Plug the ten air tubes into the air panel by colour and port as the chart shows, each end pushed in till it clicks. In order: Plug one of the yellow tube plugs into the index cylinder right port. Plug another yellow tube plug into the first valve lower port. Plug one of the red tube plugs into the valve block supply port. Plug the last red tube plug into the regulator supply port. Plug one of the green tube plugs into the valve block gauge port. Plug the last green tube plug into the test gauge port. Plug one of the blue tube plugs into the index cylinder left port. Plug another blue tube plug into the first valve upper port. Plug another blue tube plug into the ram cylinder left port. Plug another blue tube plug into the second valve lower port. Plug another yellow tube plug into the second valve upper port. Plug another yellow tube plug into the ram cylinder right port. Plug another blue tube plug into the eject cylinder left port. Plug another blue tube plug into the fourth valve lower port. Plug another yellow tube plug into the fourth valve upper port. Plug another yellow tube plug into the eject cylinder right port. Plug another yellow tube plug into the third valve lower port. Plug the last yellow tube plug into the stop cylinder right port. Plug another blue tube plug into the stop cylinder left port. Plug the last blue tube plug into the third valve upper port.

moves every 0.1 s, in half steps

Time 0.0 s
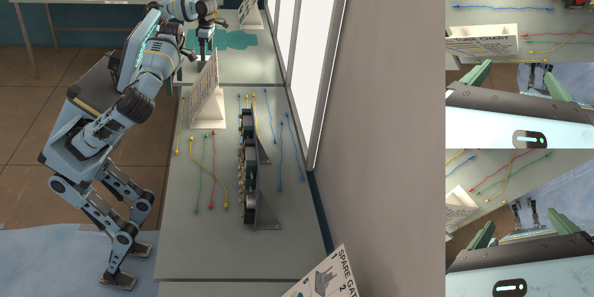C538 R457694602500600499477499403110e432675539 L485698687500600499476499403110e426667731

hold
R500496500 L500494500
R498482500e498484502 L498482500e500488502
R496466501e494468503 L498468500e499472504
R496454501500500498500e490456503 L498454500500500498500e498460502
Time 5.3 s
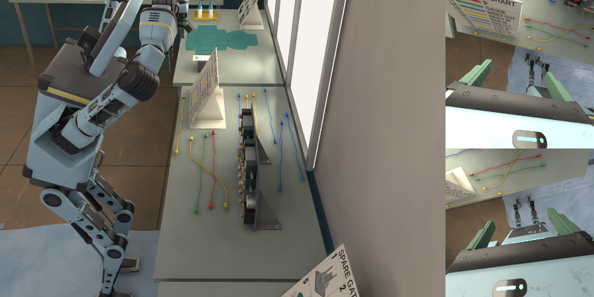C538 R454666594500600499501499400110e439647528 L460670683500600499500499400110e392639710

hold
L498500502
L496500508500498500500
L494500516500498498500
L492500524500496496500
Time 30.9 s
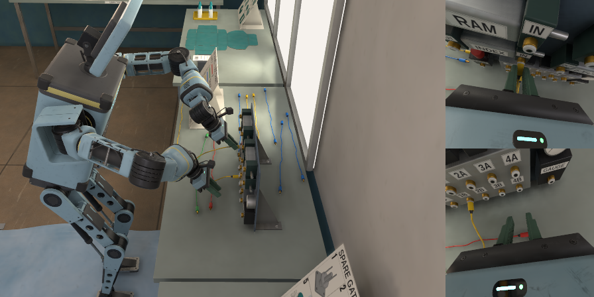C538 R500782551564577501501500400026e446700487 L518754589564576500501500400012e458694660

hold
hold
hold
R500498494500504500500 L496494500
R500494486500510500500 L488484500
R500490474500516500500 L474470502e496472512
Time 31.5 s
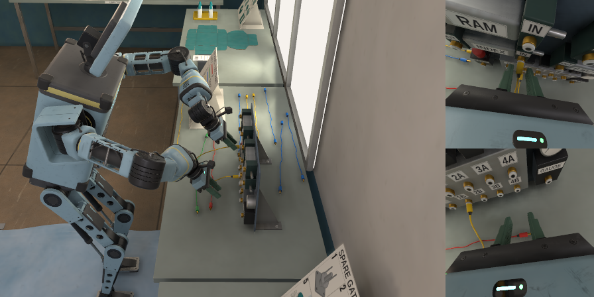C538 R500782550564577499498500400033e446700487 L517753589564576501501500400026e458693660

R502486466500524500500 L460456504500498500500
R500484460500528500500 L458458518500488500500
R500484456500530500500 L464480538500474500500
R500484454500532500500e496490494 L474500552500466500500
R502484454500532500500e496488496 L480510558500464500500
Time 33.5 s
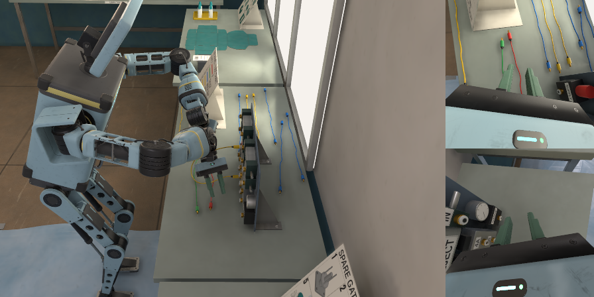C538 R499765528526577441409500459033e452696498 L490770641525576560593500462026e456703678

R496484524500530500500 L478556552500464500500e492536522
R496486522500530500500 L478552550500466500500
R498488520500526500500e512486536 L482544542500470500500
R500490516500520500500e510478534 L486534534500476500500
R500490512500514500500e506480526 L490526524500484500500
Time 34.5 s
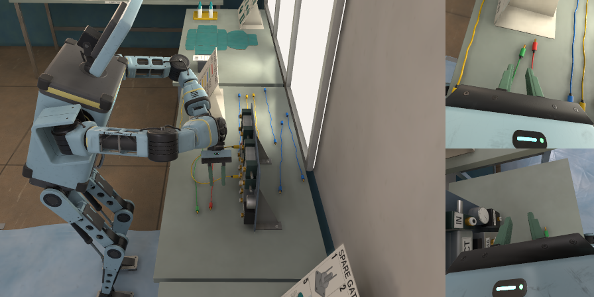C538 R498760536506576436400500491033e456692510 L484787657500576565600500499026e453713685

B498502500
B492508500
B484517500
B477524500
B472528500
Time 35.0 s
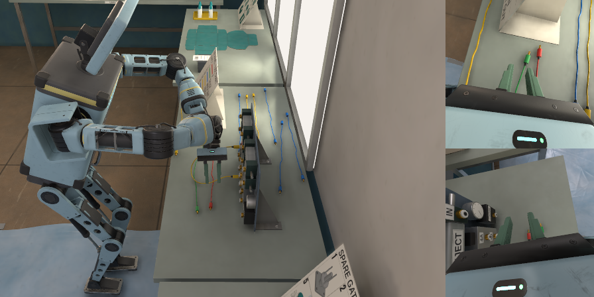C538 R493760541506577436400500491033e450692516 L478787663500576565600500499026e447713691

B472529500
B475526500
B481520500
B488511500
hold
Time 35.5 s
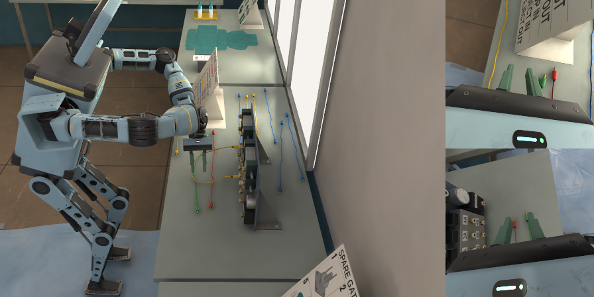C538 R480759555506576436400500490033e438692528 L465787676501576565600500499026e435713703

hold
hold
R500500500
hold
hold
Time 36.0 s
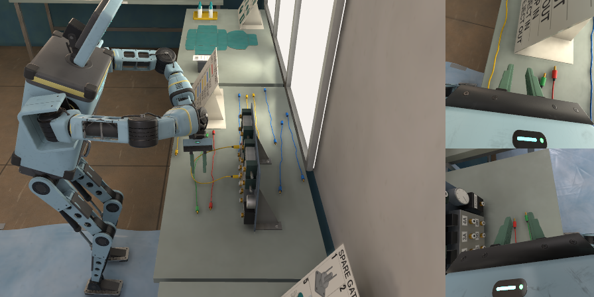C538 R480759554506576436400500490033e438692527 L466787675501576565600500499026e435713703

hold
hold
hold
hold
R504512482 L518492498
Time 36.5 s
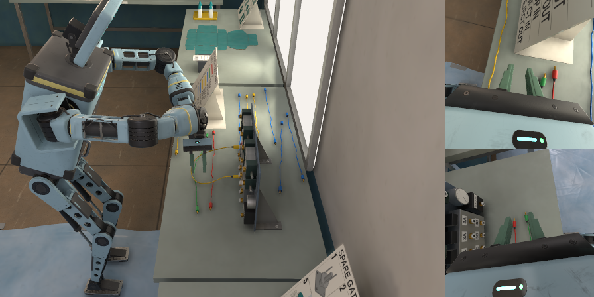C538 R480760553506576436400500490033e438692527 L466787675501576565600500499026e435713703

R512526460 L538482494
R518538438 L556472490
R522548430 L570468490
R530564448 L578464490
R536576478e508542520 L580468490e512484450
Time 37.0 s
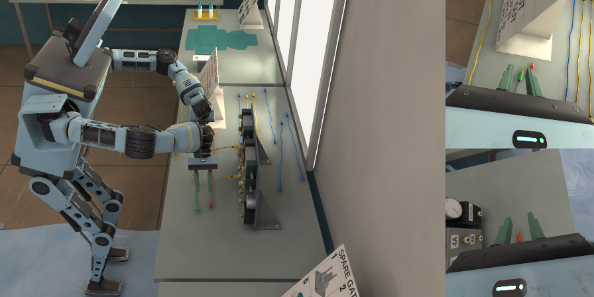C538 R486773539505577436400499491033e436699521 L483779672500576565600500499026e437711695

R532570524e516542552 L572492498e510496450
R526556558e518542570 L556518506
R518542568e514538568 L528540512
R514530554e508528556 L510544514
R508520536 L500536512
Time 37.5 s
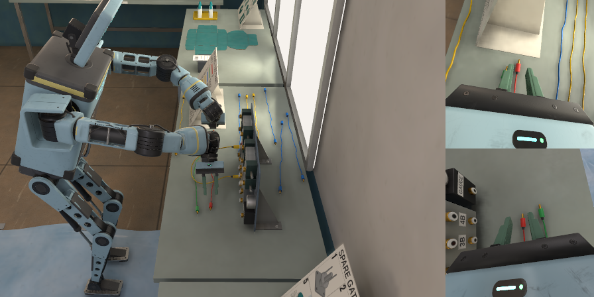C538 R492786552506576436400499491033e440710537 L493785675500576565600500499026e439714686

R506512522 L500520506
R502508510 L498512502
hold
hold
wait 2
R500520494500500500496 L500518508
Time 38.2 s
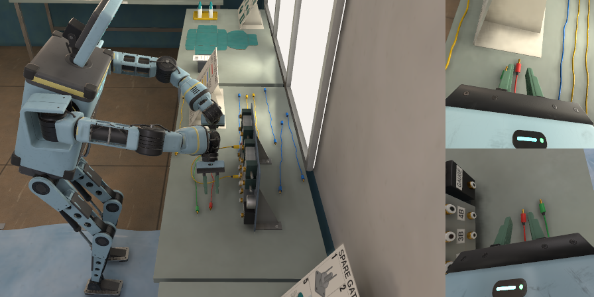C538 R493787554506576436400500490033e440711540 L493787675501576565600500499026e438716686

R498538486 L502536516498500500500
R498548486500498500500 L500546518
R500544488 L502542514
R498540492 L500536508
R498530496 L500528504
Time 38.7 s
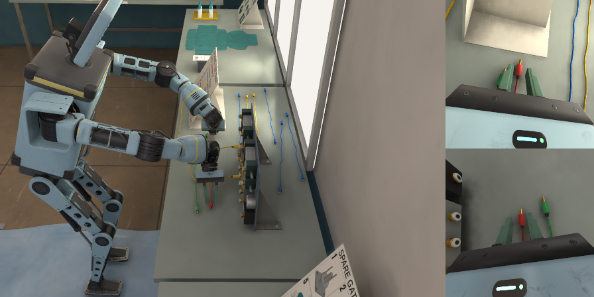C538 R492798551506577436401500490029e439718541 L493798679500577564600500499026e437722685

R500520498 L500518502
R500512500 L500510502
L500504500
L500502500
hold
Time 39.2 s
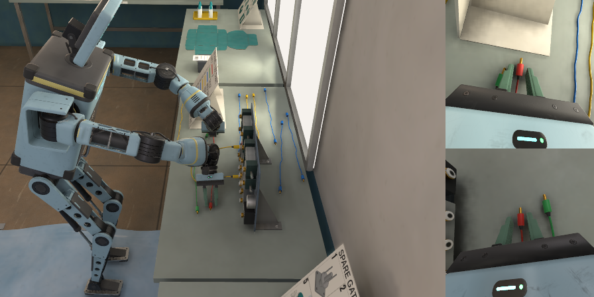C538 R492801550507576436401500490029e439720542 L493800679501577564600500499026e437724684

R500504500502500500471 L500502500500500500474
hold
hold
R504504500500500498500
hold
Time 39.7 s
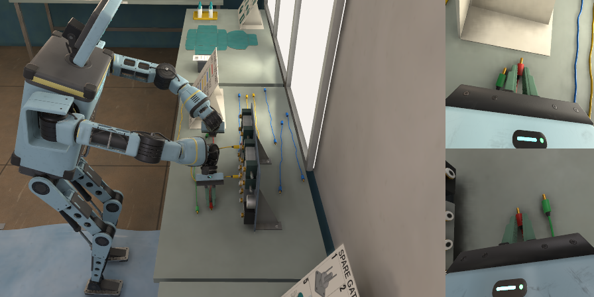C538 R492801551507577436401500490012e438720541 L493800679501577564600500499012e437724684

hold
R502482500e504480494 L502480500
R498458502 L498456498
R482436502 L478436498e506450542
R456438502 L452438498e500448556
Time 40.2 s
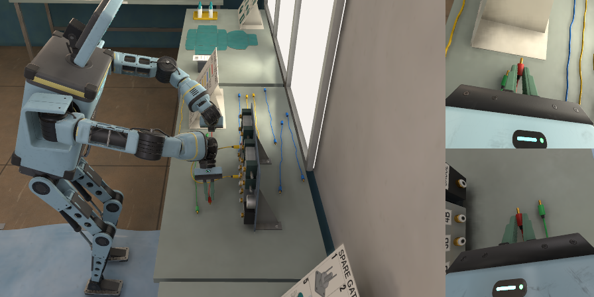C538 R489791551507577436401501489012e439714537 L490790679501577564600500499012e437718689

R430456502 L424456498500498500500e492462566
R408480503 L400480499e486480566
R398490501 L390492499500500502500e484490560
R402482501500498502500 L400492493500506502500e486492546
R422458504500492502500 L438494476500518502500e496494516
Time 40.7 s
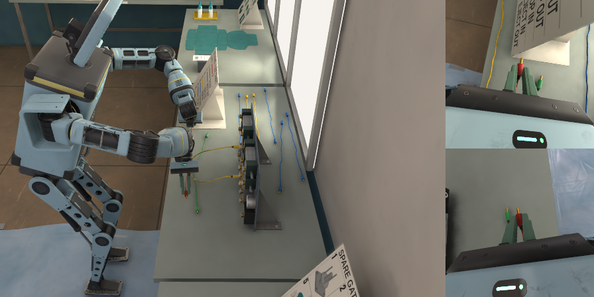C538 R465784551508577437401501487012e437706523 L465785677504577564600500495012e434711705

R450430508498488500500 L480496460500530502500e504494488
R480410512498484500500 L514496452500536500500e510492472
R502402514500480502500 L530498452500536500500
R512400514500476502500 L534498452500538500500
R516398516500472500500e486420496 L536496452500538500500
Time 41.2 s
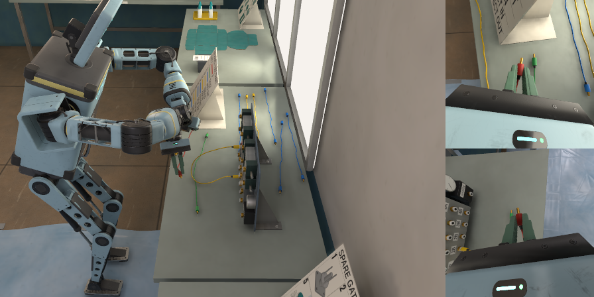C538 R462759554520577439405501469012e434691518 L471784664524577559592500462012e436710700

R518414520500468500500e486416508 L534498450500538500500
R520432522500466500500e486438506 L536496450500538500500
R522456522498466500500e490466500 L536498452500536500500
R522472522500466500500e492478498 L536494450500536498500
R520490524500464500500 L532500450500538500500
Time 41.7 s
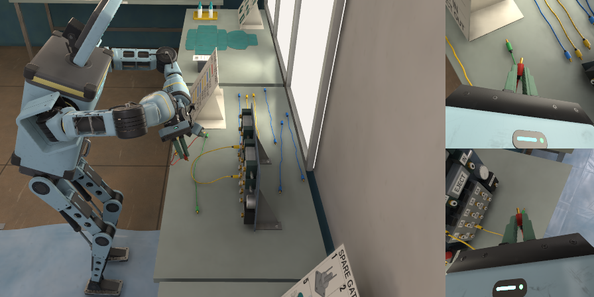C538 R467746560537577447418500443012e431677518 L479783652542577549576500435012e438707692

R522494524500464498500 L534496450500538500500
R520498524500464500500 L534496450500538500500
R520502522500464500500 L532498450500538500500e504488482
R520500524500464500500 L532496450498536500500e502486486
R518500524500466500500e496508486 L532496448498536500500e502492486
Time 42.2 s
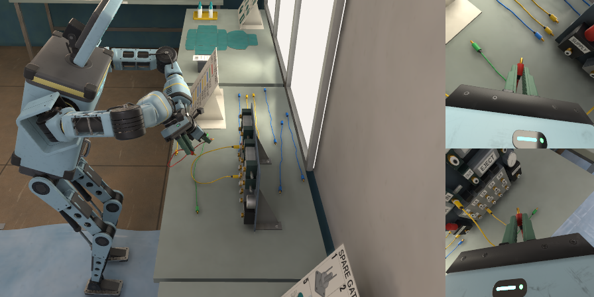C538 R473745566552576463442500419012e430676516 L488782638556577531549500413012e439705688

R518500524500466500500 L532496448500538500500e502496486
R518504524500464500500 L530498450500538500500e502498488
R520508526500464500500 L532494448500538498500e502494488
R518520526500464500500 L530498448500538500500e502498486
R518534524500466500500 L534508454500534500500e500506486
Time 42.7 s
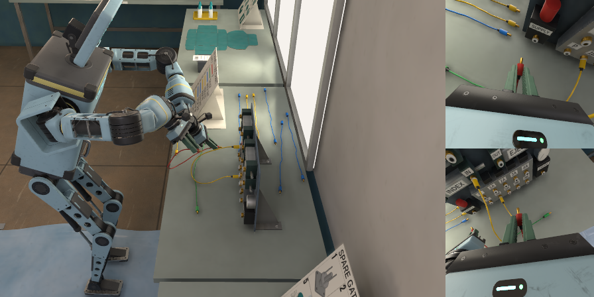C538 R478748574562577484475500403012e429679512 L498782623564577508512500401012e440704684

R518542524500466498500 L540514460498528500500e500512482
R514548522500468500500 L540530474500518500500
R512544518500474500500 L536538490500508500500
R510534514500480500500 L526530498
R506524510500486500500 L516518502
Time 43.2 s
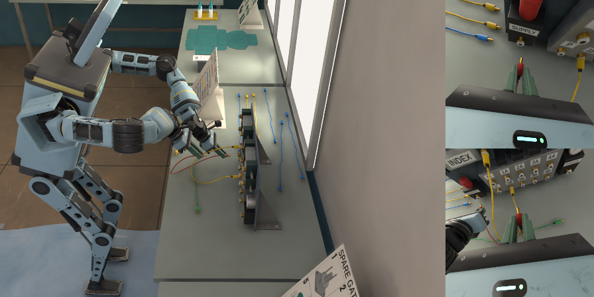C538 R481759579564577499499500400012e430685511 L507789618564577500501500400012e440710679

R502512504 L506508502
R500504500500498500500
L500500500
hold
hold
L510498504
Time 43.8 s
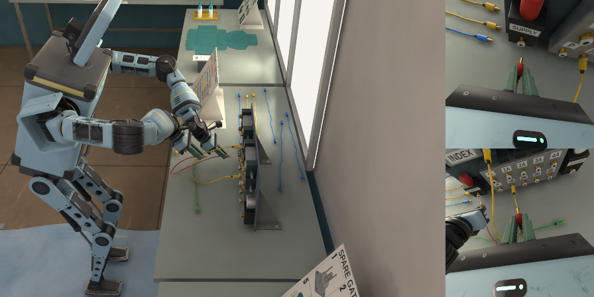C538 R481760579564576501501500400012e430686510 L508790619564577500501500400012e439711678

L520496508
L522496508
L518498506
L514500502
L512500500
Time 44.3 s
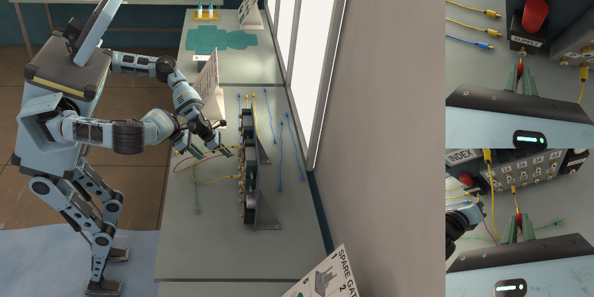C538 R481760579564576501501500400012e430686510 L513789620564577500501500400012e439712678

L512500500
L514500502
L514500500
L514500500
L512500500
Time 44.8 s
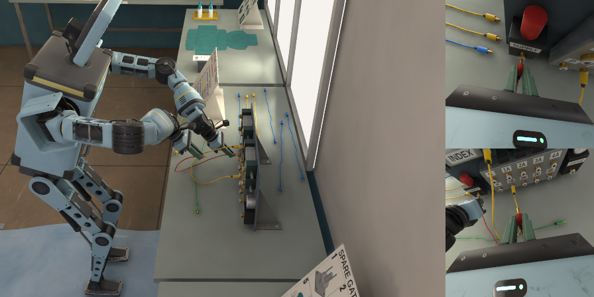C538 R481760579564576501501500400012e430686511 L515789620564577500501500400012e439713676

hold
hold
L520498502500500496500e500496492
L530496506500500494500
L534494506500500494500
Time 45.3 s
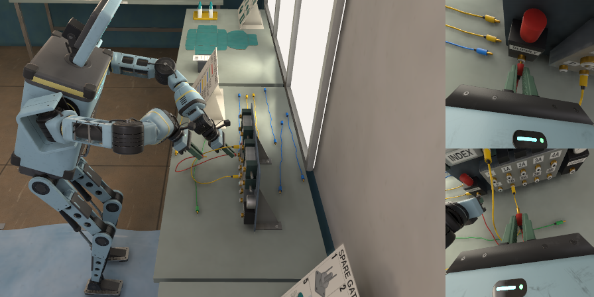C538 R481760579565576501501500400012e430687510 L517789620564577500501500400012e439713675

L540492508500500492500
L546490510
R506504500 L548488512500500490500
L546488512
L538490510
